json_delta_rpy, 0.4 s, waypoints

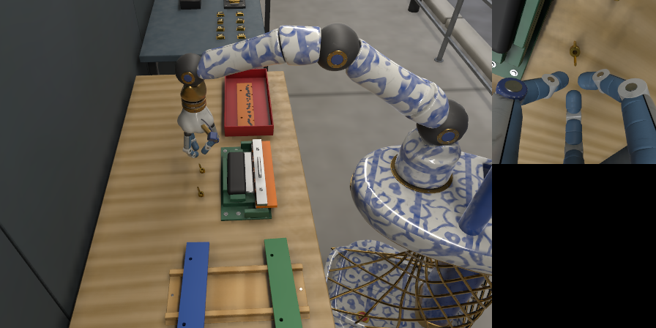R 644 161 69, 3 1 -100, 92 38 3, 13, tips 0 -15 145, 12 7 144, -12 7 144. Base. Camera 237 869 822, 25 -66 -71, -94 -35 -1

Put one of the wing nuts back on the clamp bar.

{"arm": {"position": {"x": 2.5, "y": 0.6, "z": -16.1}, "rotation": {"roll": -0.4, "pitch": 1.0, "yaw": 0.0}, "grip": 0.18, "thumb": {"thumb_x": 0.0, "thumb_y": -5.1, "thumb_z": 2.1}, "index": {"index_x": 5.4, "index_y": 3.7, "index_z": 2.8}, "middle": {"middle_x": -6.2, "middle_y": 3.3, "middle_z": 2.8}}, "base": {"forward": 0.1, "left": 0.0, "turn_left": 0.0}}
